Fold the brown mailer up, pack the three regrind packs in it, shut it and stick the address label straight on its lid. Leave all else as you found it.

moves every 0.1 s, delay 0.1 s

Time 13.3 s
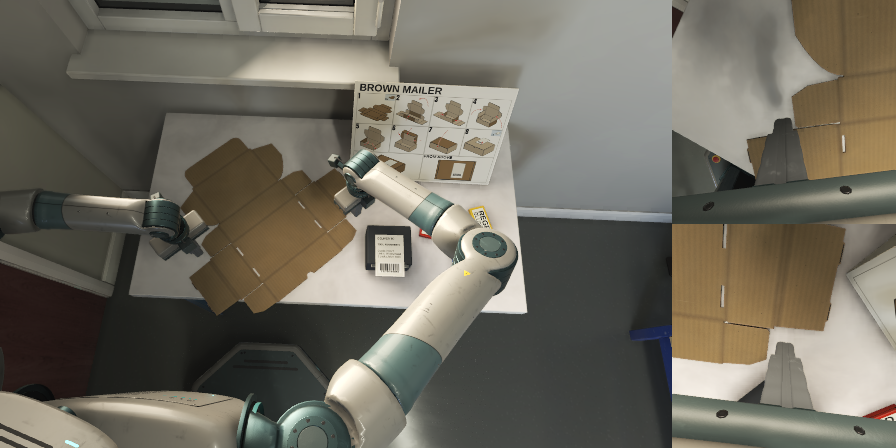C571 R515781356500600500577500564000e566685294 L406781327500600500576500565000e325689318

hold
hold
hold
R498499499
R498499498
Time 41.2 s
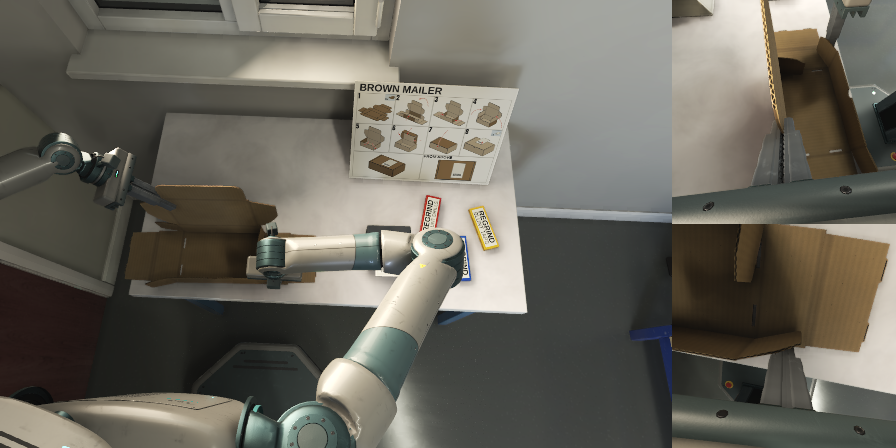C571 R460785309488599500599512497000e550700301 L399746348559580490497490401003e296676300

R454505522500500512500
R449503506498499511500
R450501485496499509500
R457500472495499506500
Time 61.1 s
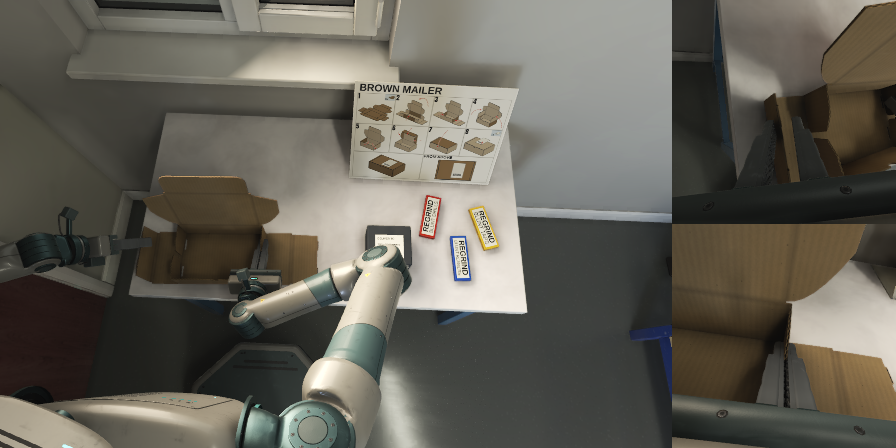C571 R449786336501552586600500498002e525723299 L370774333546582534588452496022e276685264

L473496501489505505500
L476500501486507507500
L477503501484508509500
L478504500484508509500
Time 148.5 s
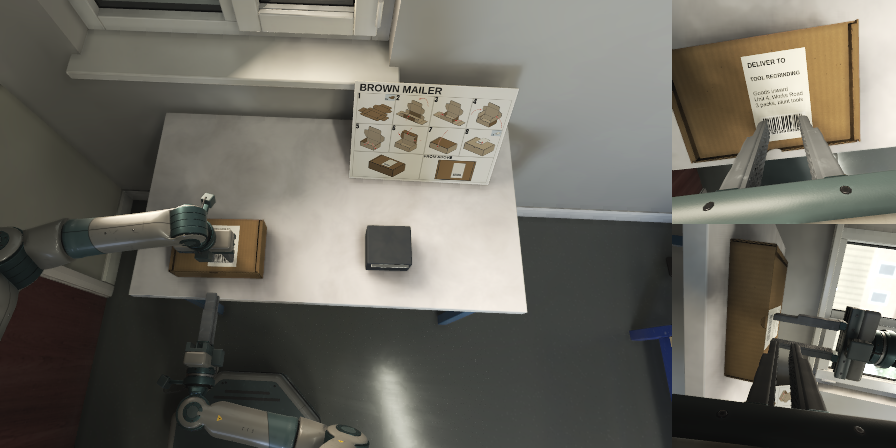C571 R424763295502514599500401514014e504759206 L425772321500600501600500498040e343696299

hold
hold
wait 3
R501500500
hold
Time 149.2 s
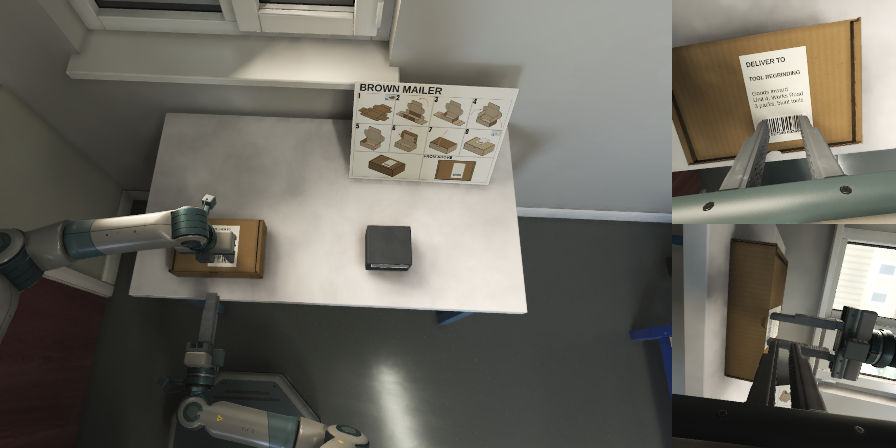C571 R424763295502514599500401514014e504759206 L425774320500600501600500498040e343696299

hold
R500499500500500500540 L500484502499500500540
R500499500500500500540 L500463505499500500540
R500499500500500500540 L500443512500500500540
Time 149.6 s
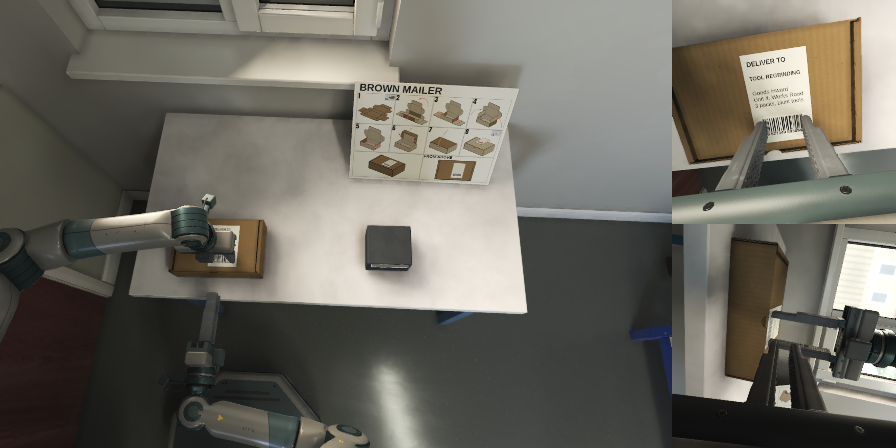C571 R424763295502514599500401514014e504759206 L425772321500600500600500498061e343696299

R500499498500500500540 L500437516500500500534
R500499498500500500540 L500438520e504461512
R500499498500500500540 L500443521
R500499500500500500540 L500460515
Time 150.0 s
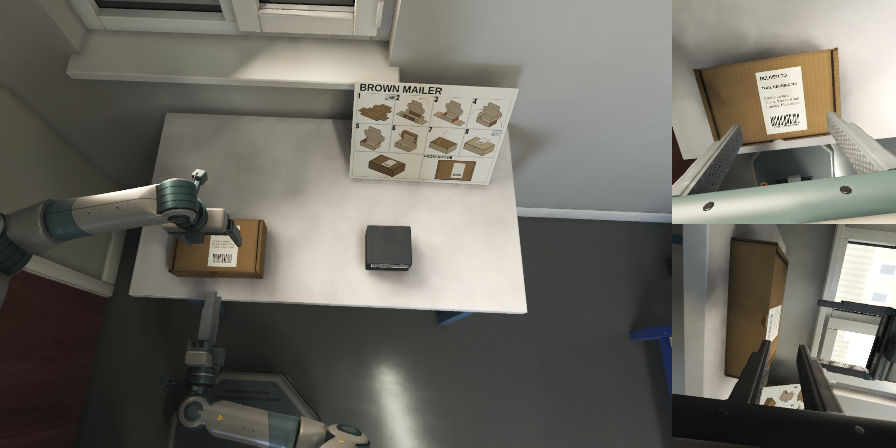C571 R424763295502514599500401514050e504759206 L425751327500600500600500498110e343685303

R500500500500500500526 L500480507
hold
hold
hold
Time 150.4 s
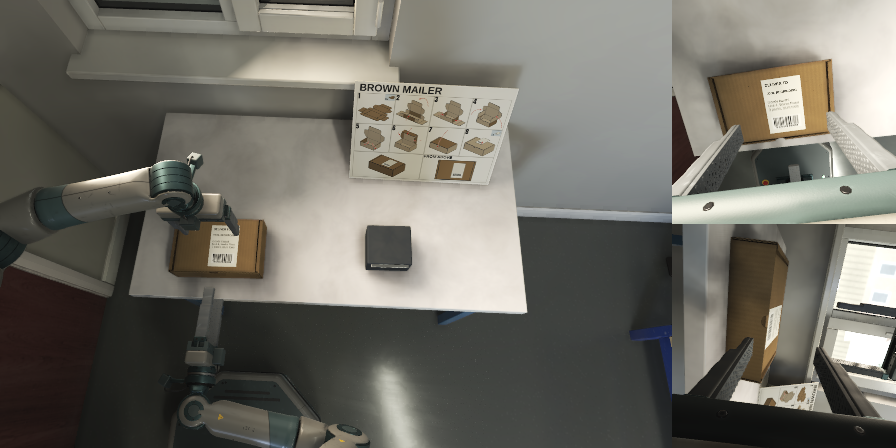C571 R425763295502514599500401514080e504759206 L425744330500600500600500498110e344679304

hold
hold
hold
hold
R499499498
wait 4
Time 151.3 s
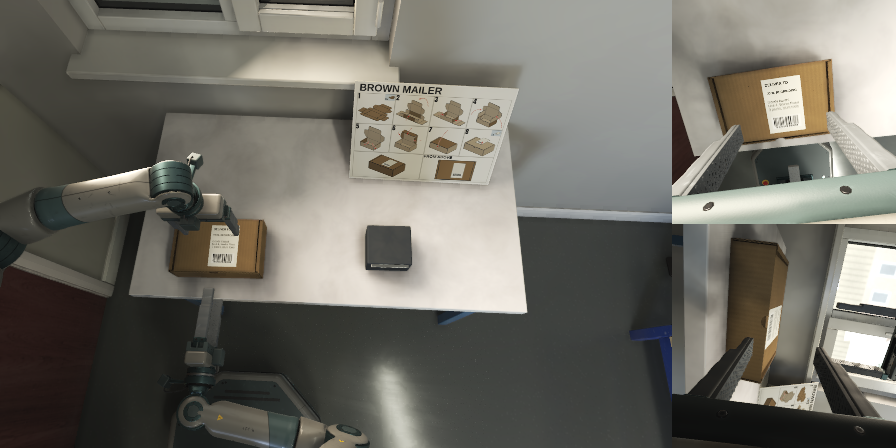C571 R424763295502514599500401514080e504759206 L425744330500600500600500498110e344679304

hold
hold
hold
hold
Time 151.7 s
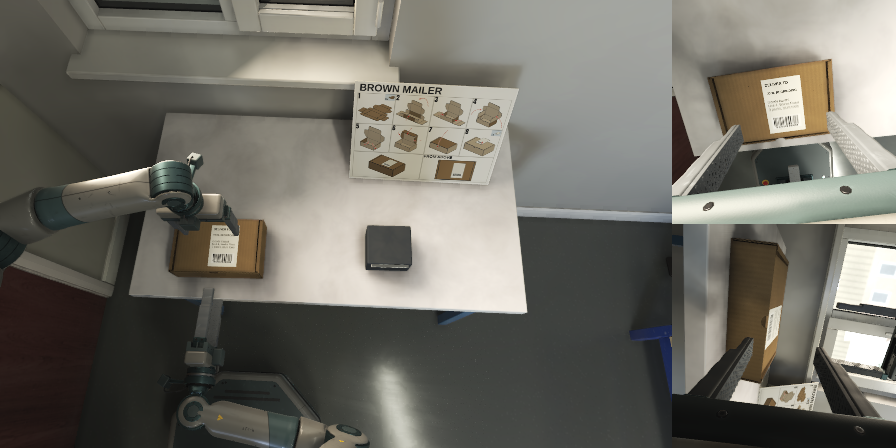C571 R424763295502514599501401514080e504759206 L425744330500600500600500498110e344679304

hold
hold
hold
hold
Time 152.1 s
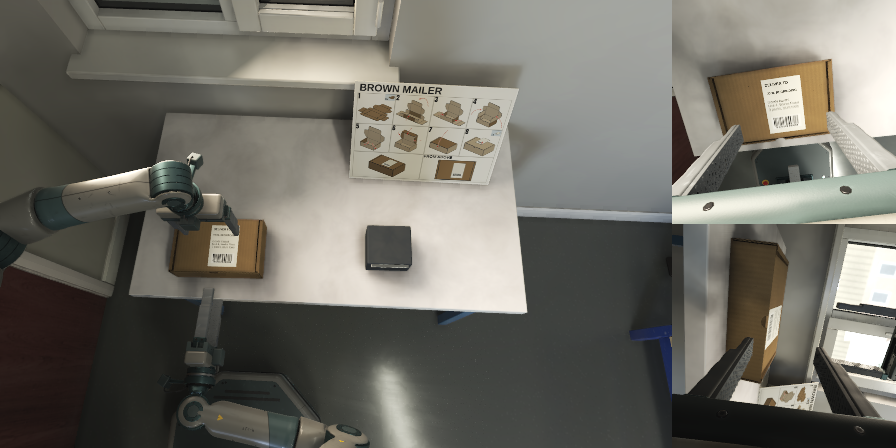C571 R424763295502514599501401514080e504759206 L425744330500600500600500498110e344679304

done
